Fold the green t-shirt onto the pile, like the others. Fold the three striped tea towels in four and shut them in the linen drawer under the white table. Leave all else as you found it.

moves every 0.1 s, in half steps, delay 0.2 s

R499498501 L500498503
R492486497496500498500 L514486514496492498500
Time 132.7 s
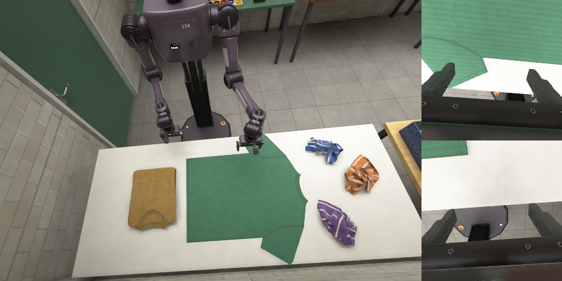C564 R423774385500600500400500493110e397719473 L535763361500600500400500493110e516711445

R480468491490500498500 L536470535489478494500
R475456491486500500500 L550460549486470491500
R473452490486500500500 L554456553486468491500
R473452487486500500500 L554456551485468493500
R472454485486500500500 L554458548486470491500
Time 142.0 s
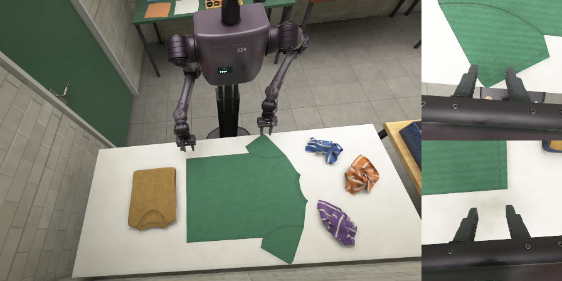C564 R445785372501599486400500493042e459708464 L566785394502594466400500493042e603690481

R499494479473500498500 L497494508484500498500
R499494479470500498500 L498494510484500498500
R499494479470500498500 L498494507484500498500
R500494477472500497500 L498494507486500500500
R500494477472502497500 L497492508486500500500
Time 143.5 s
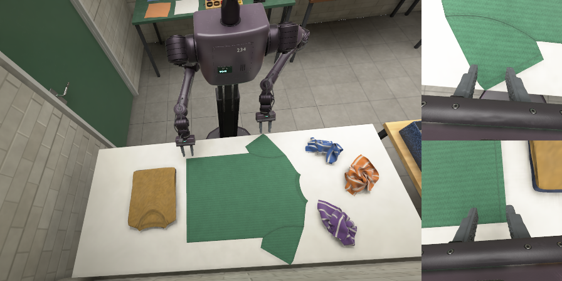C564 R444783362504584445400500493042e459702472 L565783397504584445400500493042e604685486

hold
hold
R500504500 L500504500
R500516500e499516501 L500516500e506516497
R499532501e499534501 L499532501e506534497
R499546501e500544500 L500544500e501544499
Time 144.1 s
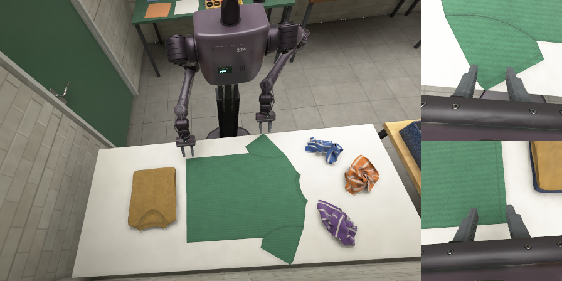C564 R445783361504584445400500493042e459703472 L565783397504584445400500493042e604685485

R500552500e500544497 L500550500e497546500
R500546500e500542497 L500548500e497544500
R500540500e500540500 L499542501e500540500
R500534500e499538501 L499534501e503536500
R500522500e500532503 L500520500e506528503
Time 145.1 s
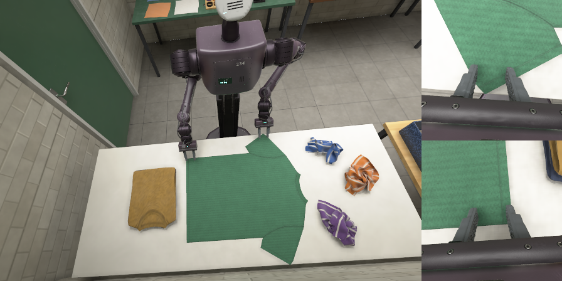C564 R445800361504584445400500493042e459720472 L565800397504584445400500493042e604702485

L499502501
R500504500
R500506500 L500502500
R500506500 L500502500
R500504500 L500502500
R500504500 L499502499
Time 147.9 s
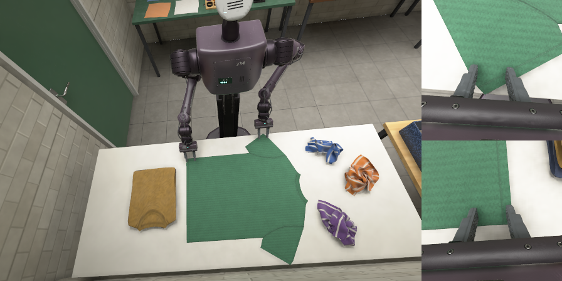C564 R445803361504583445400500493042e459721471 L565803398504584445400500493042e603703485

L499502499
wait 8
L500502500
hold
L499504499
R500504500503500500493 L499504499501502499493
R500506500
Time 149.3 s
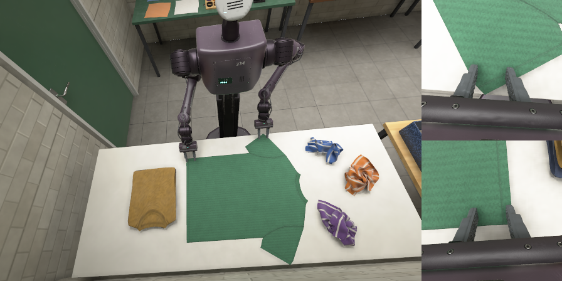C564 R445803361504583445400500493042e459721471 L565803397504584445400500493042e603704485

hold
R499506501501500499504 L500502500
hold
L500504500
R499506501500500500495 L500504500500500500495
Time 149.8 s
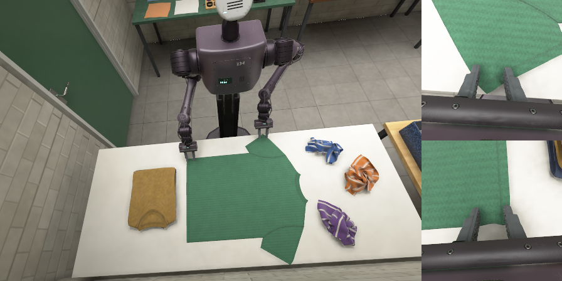C564 R445803361504584445400500493035e459721471 L565803397504584445400500494035e603704484

hold
hold
hold
hold
hold
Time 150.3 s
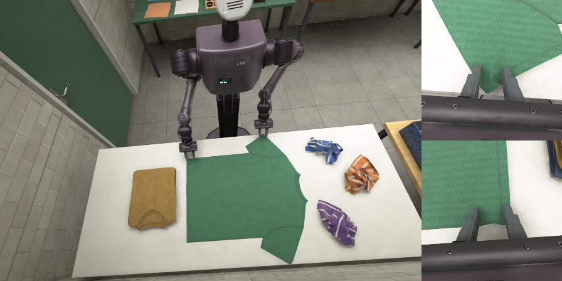C564 R445803361504583445400500493034e459721471 L565803397503583445400500494030e603704484

R501506501501500499495 L500504500501500499495
hold
hold
R499508501
hold
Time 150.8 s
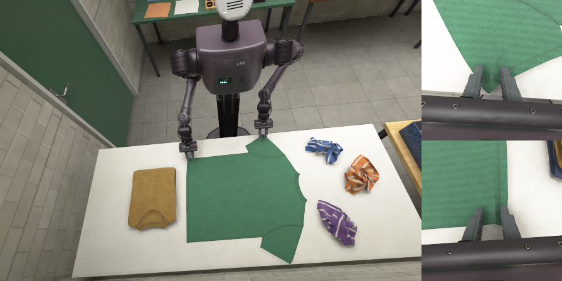C564 R445803361504583445400500493026e459721471 L565803397504584445400500494026e603704484

hold
R499506501503500500494 L500504500501500499494
hold
R500508500
hold
hold
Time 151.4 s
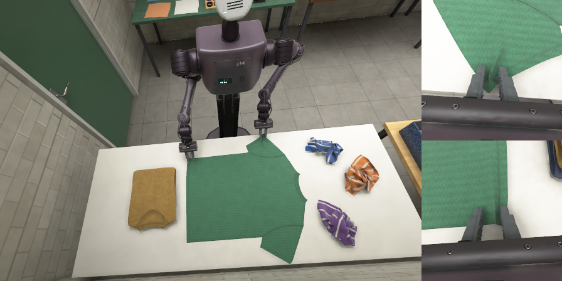C564 R445803361504584445400500493026e459721471 L565803397504584445400500494020e603704484

R499506501
R500506503501500499495 L501504501500500500495
hold
hold
hold
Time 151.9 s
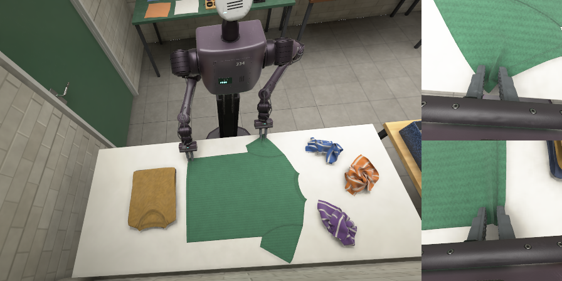C564 R445803361504584445400500493015e459721471 L565803397503583445400500494020e603704484

R501508501503500500495 L500504500503500500495
hold
hold
hold
R501508501501500499497 L500504500501500499497
R501506501501500499497
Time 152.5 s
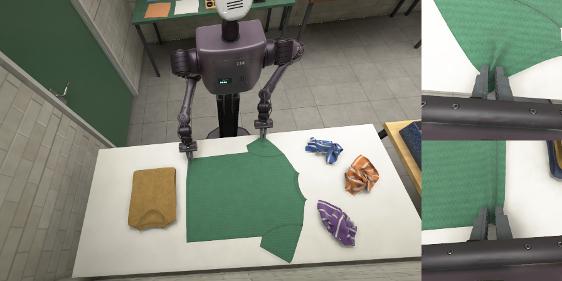C564 R444803361504584445400500493011e459721471 L565803397503584445400499493010e604704484

L501504501500500500503
hold
R501508501500500500495 L500504500501500499495
hold
R500506503
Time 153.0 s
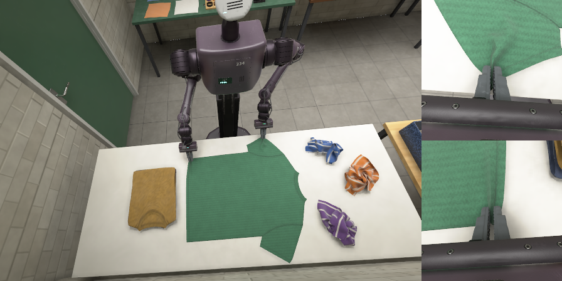C564 R445803361504584445400500493006e459721471 L565803397503584445400499493004e604703484

hold
R499508501
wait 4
R499506501
hold
hold
Le506504494
Le517504483
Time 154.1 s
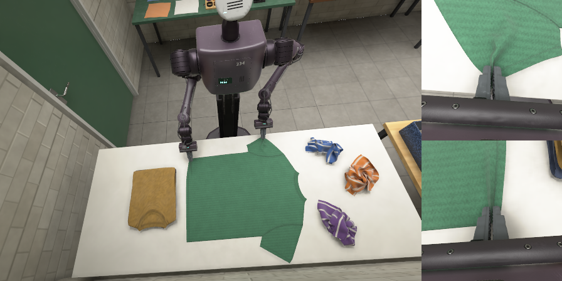C564 R445803361504583445400500493004e459721471 L565803397504584445400500493003e603704484

Le526504475
R500502500503502500500 L501496499e529500475
R500490500508502500500 L502470496506500500500e529490486
R499476496511502500500 L500442489508498500500e526480495
R499468490511500500500 L500432483511498500500
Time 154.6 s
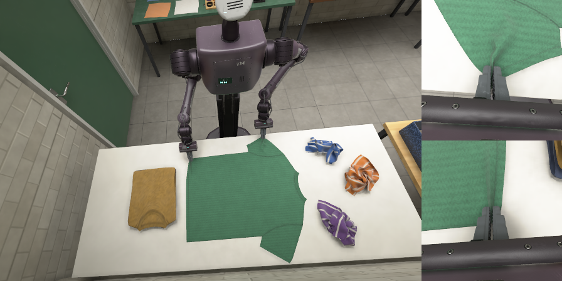C564 R445803361504584445400500493004e459721471 L565803397504584446400500494003e608704480

R499468487510500499500 L502432473510500499500
R500468483508500500500 L501436463508500500500
R500470480510500502500 L502440456508500500500
R501472475510500502500 L501442449510500502500
R501474472508500500500 L501446441510500502500e476532495
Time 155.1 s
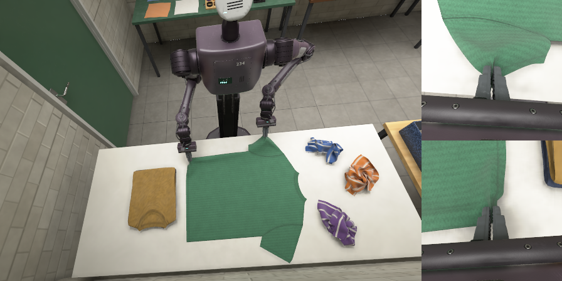C564 R445795358503589454400500493004e458723468 L565785391503588453400500493003e615700478

R501476472508500500500 L501452438508500500500e426558515
R501480472508500500500 L503458436508500500500e374582519
R499482467508500500500 L503462431508500500500
R501484463508500500500 L503466425508500500500
R501486460508500500500 L500470417508500500500
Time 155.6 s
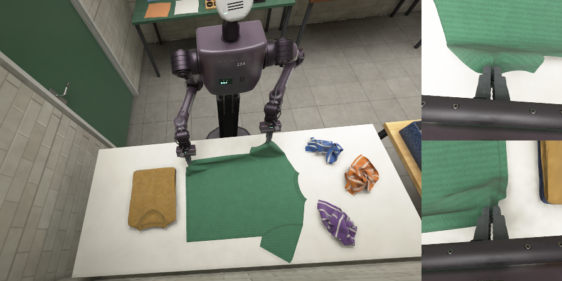C564 R445788350503592462400500493004e459729458 L566771374503592461400500493003e600713478

R501488458510502502500 L502476412508500500500
R504490458510502502500 L505484410510500502500
R505492459508500500500 L505490410510500502500
R504496460508500500500 L506494411508500500500
R501498463508500500500 L506500419507500499500
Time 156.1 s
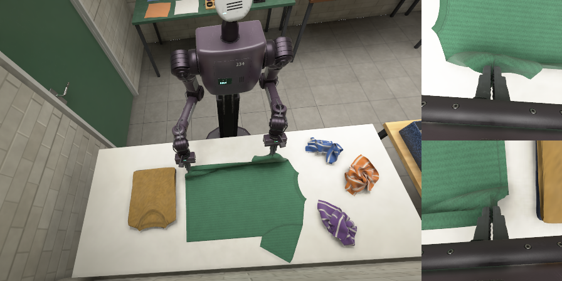C564 R445785340502595470400500494003e460734443 L567764353503595469400500493003e567734454

R499498479 L501500452
R499498496501500501500 L500498486
hold
hold
hold
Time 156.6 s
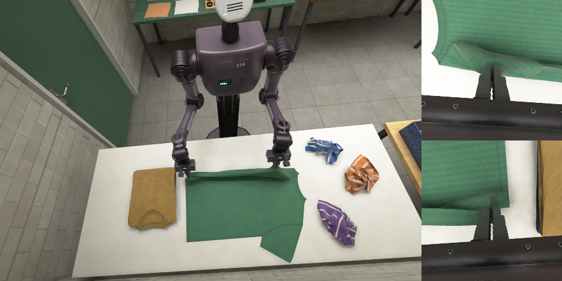C564 R446785331502597476400500494003e459736432 L568764333502597476400501493003e566737434

R501500499
R501500499 L501502499
R503500500
hold
hold
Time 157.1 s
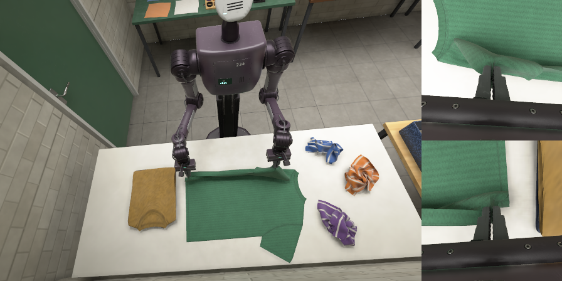C564 R446785331501597476400500494003e459736432 L568764334502597475400501493003e567737434

hold
L501500501
hold
hold
hold
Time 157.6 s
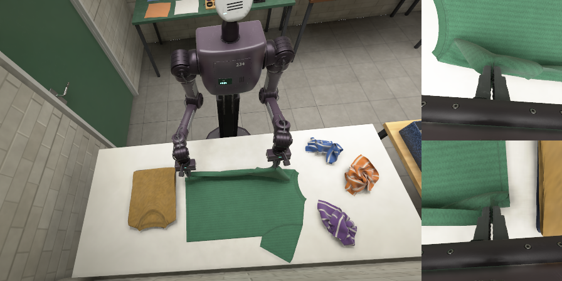C564 R446785331501597476400500494003e459736432 L568764334502597475400501493003e567737434

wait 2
Re495502491
Re490502487
Re489500486
R499500496504500499500 L500500489501500501500
R499500479513500499500 L501504455504500502500e489496436
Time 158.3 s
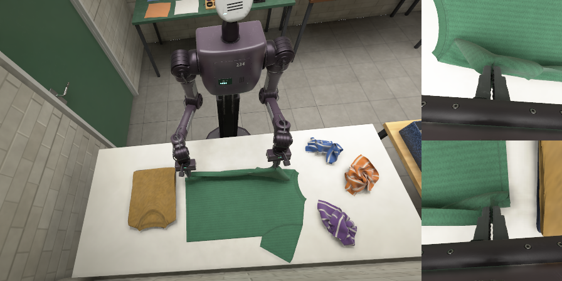C564 R446785331501597476400500494003e457737431 L568764334502597475400501493003e567737434

R502500465520500500500 L503512425508500500500e492490405
R502506459523498503500 L505522415510500502500e506484403
R502512462523498503500 L504530421508500503500
R502514468521500502500 L504534429507500502500
R503516472521502502500 L506538436507500499500
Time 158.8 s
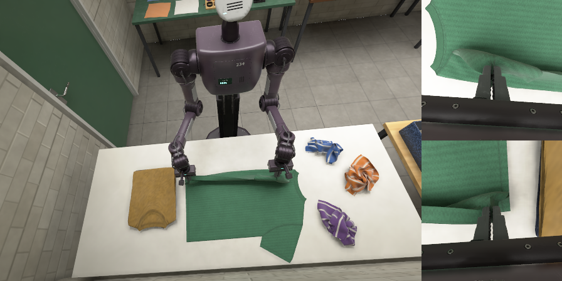C564 R447786324501599489400500493003e458736416 L569768319501598481400500493003e566735417

R501518475521500502500 L504544441507500499500
R502520476523500500500 L503550445507500502500
R502524476523500500500e479466420 L504556452507500502500
R503526480521500502500e478460422 L504560460508500500500
R500526486521500502500 L503562469508500500500
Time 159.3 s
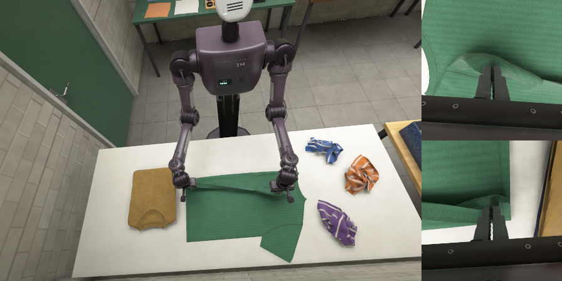C564 R447791315500599512400501493003e454731397 L570780301500599490400500493003e571727396

R499522493518500502500 L503552480506500500500
R500510500 L503526494
hold
hold
R501496504500500500500
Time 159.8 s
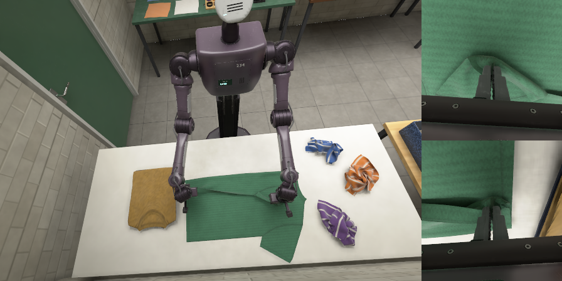C564 R447798311498596529400500493003e449722381 L570794292500600497400500493003e573717382

hold
L501500501
hold
hold
R500494506 L501494507
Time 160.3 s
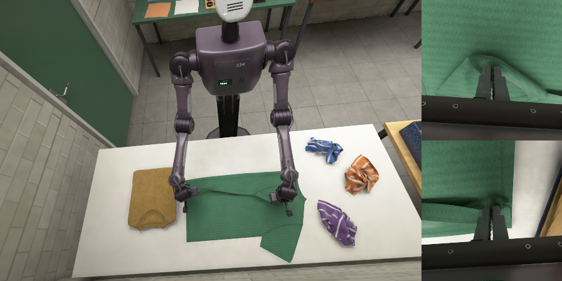C564 R447798311498596529400500493003e450722381 L570794292500600497400500494003e573717383

R500494508 L500494508
hold
hold
hold
hold
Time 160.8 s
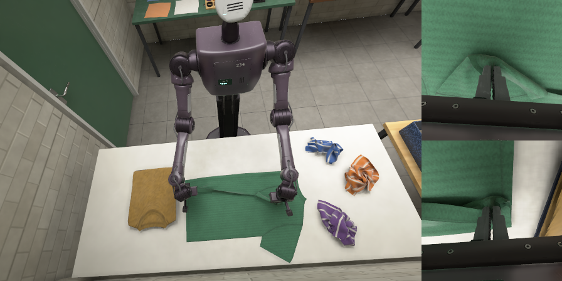C564 R447797312498596529400500493003e450723382 L570793293500600496400500493003e573718383

hold
hold
R503504503 L500510506
R503510503501500501511 L500522506500498500511
R501506501 L501516504
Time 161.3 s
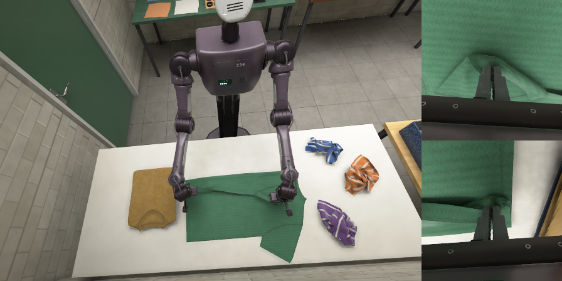C564 R447798312498596529400500493003e450723382 L570794293500600496400500493003e573717383

L500504503
hold
hold
hold
hold
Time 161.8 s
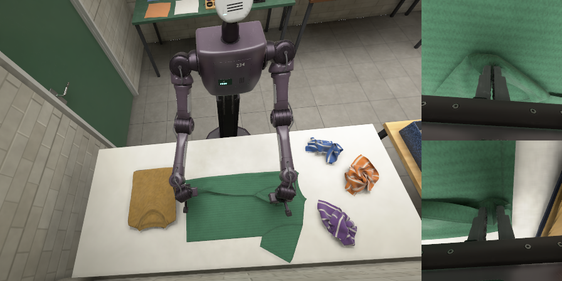C564 R447799312498596529400500493014e449722381 L570797293500600497400500493003e572717382

hold
hold
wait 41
R500498503500500500514 L500498503500500500514
hold
hold
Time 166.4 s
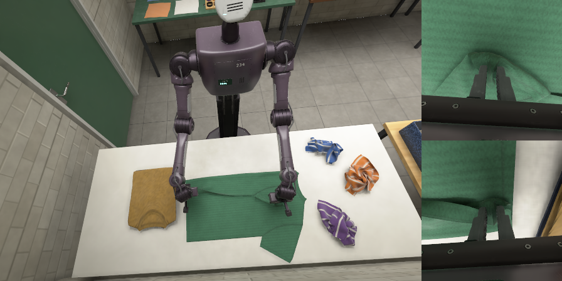C564 R447799312498596529400500493014e449722381 L570797293500600497400500493014e572717382

hold
L501496504
hold
hold
hold
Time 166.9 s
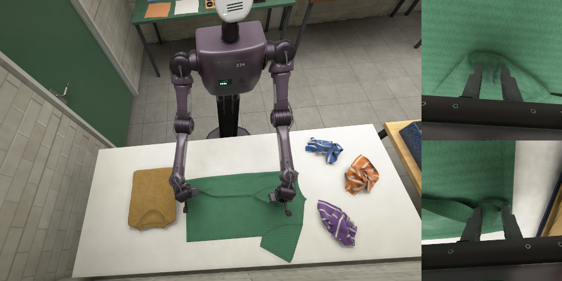C564 R447799312498596529400500493028e449722381 L570797293500600497400500493028e572716382

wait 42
R501496504500500500514 L500498503500500500514
hold
hold
hold
hold
hold
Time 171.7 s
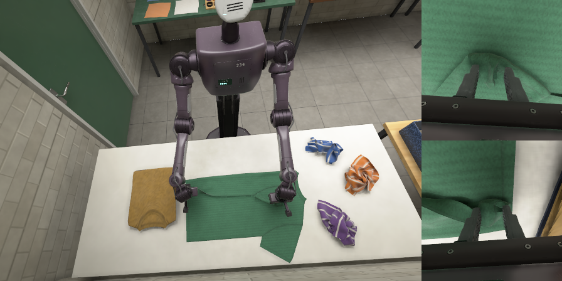C564 R447799312498595530400500493040e449722381 L570797293500600497400500493042e572716382

R501494501497500500500 L501494504497500500500
R502476493487500498500 L501476501492500500500
R502456487479500498500 L503458500486500500500
R502448487473500498500 L504450499482500498500
R503448486473500498500 L503452497482500498500
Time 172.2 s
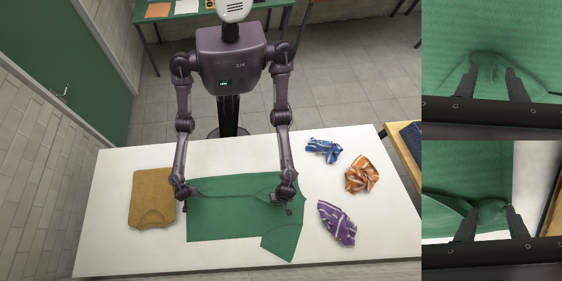C564 R447796310498597523400500493042e450724383 L570794292500600492400500493042e573719385

R502454479473500498500 L503460494480500500500
R502462468470500498500 L503468492479500498500
R504468463470500498500 L503470492479500498500
R502468465470500498500 L503468492477500500500
R502466468469500497500 L503466492477500500500
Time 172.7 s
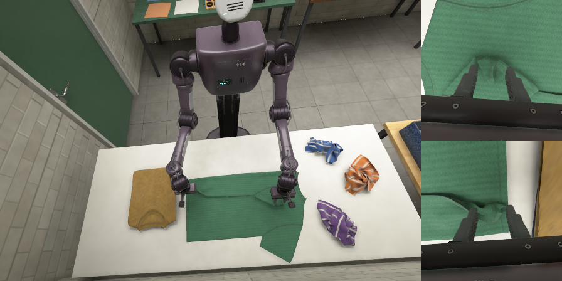C564 R448783303500600496400500493042e452729392 L571783291502596474400500493042e574726395

R503464469469500497500 L502466493476500498500
R504464466469500499500 L503468494476500498500
R502466468472500499500 L503472494479500498500
R502478482482500498500 L502482496
L501494499497500500500
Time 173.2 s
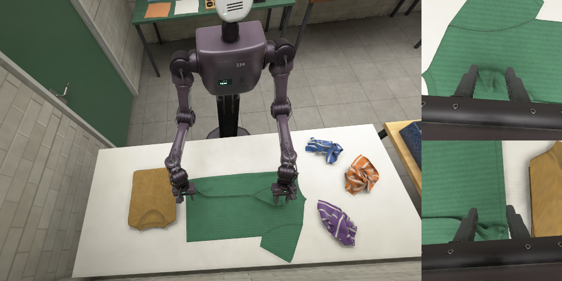C564 R448774293502595468400500493042e449731398 L572774288503588453400500493042e578730403

hold
hold
hold
hold
B503500500
B511500500
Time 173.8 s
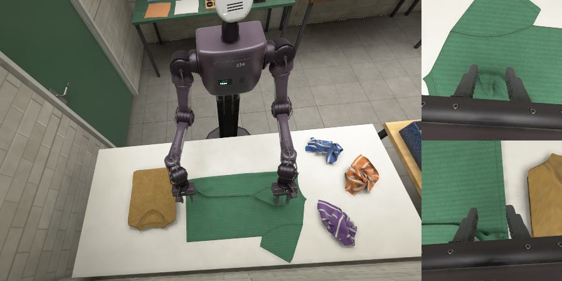C564 R448773291503593463400500493042e447732400 L572773287503587450400500493042e579730405

B522500500
B531500500
B537500500
B539500500
L500496506 B535500500
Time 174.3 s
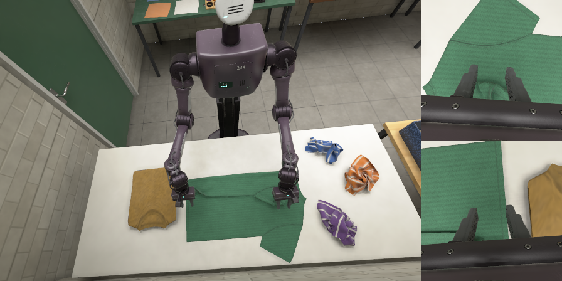C564 R449772284503593463400500493042e448731390 L572772279503587450400500493042e579730396

B528500500
B518500500
B507500500
hold
hold
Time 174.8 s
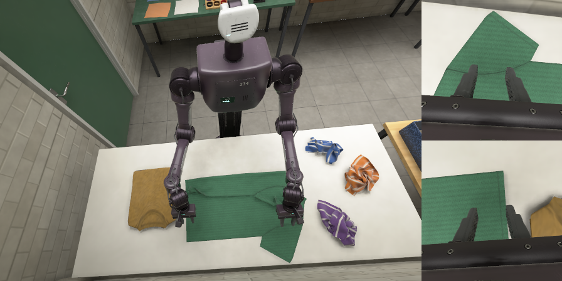C564 R450773265503593463400500493042e449732374 L574773261503587451400500493042e581730380

hold
hold
hold
hold
hold
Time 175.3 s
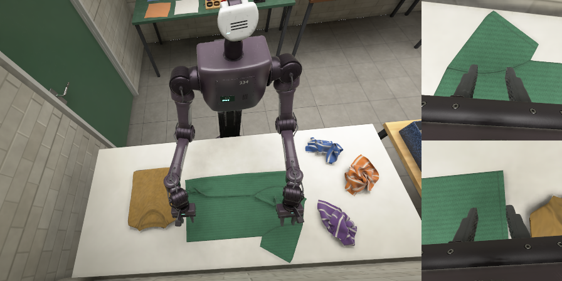C564 R450773266503593463400500493042e449732374 L574772262503587450400500493042e581730379

hold
hold
hold
R500498500 L500498500
Re503508492 Le499508493
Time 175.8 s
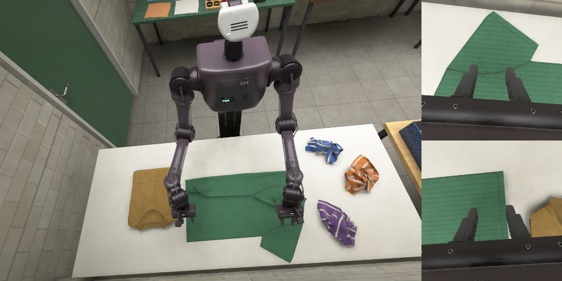C564 R450773266503593463400500493042e449732374 L574772262503587450400500493042e581730379

R500496503e509518492 L500496503e496518493
Re512524489 Le496524493
Re513526488 Le495526491
Re514530486 Le493530490
Re517532483 Le493532487
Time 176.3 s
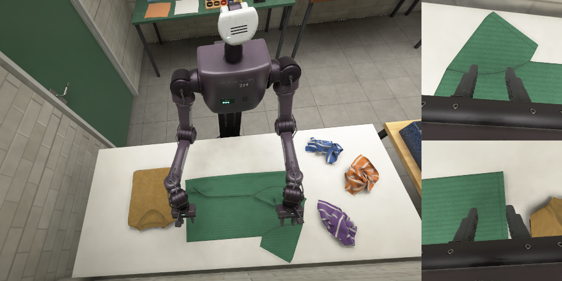C564 R450772266503593463400500493042e451735373 L574772262503587450400500493042e580734379

Re519532482 Le493534487
Re519532482 Le493534487
Re519532482 Le492534486
Re516530482 Le492532486
R500498503e512524483 Le493528487
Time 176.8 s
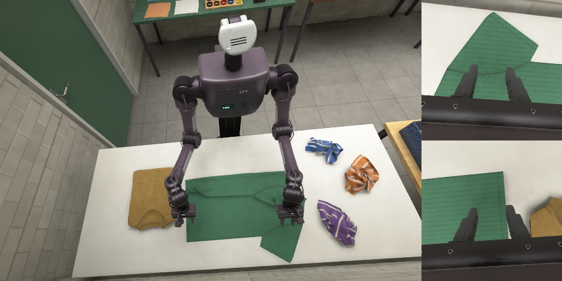C564 R450772266503593463400500493042e457745370 L574772262503587450400500493042e578744377

Re510520485 L500500503e495522489
Re506516489 Le496516490
R500500503e503512492 Le497512491
Re499506493 L501500501
L501500501
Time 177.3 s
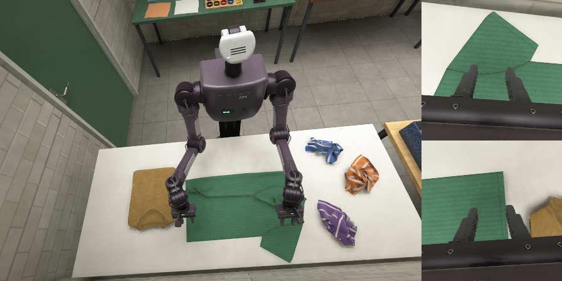C564 R450772266503593463400500493042e462752367 L574772262503587450400500493042e576751375

hold
R501500501
hold
hold
R500504497501486504500 L500504492497500500500
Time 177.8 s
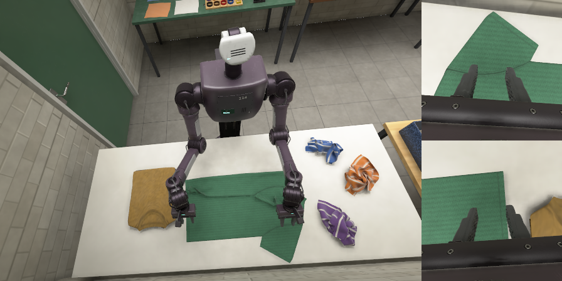C564 R450773266503593463400500493042e462752366 L574772262503587450400500493042e576752375

R499510493504472507497 L500510480
R499512490504468507500 L499512476497500500500
R500512492504466507500 L499510476494500500497
R499510493503466509500 L500510480
R497510494503468509500 L500508480496500498500
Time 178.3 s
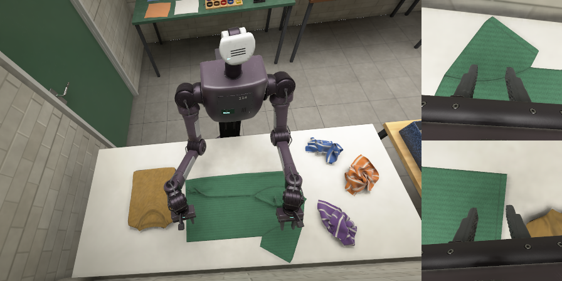C564 R450775264505594466404496473042e462751363 L573775257504586449400500493042e577751373

R497512494505468509500 L500510477494500500500
R499512490505468509500 L500512477496500501497
R499510490504468507500 L499510479497500500500
R499510493504468507497 L499510479496500498500
R499510493503468509500e474478473 L500510477494500500500
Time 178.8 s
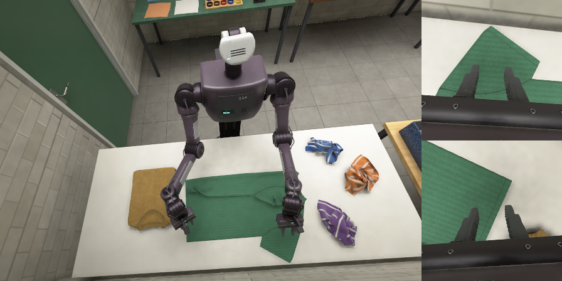C564 R450779261507596472418490444039e459747357 L574778250504584445400500493038e579749369

R499510493503468509500 L500510477
R496510493505468509500 L499510479497502500500
R496512493505466509500 L499510479494502500497
R499510493504466507500 L502510479494500500500
R499508493504468507497 L502510479
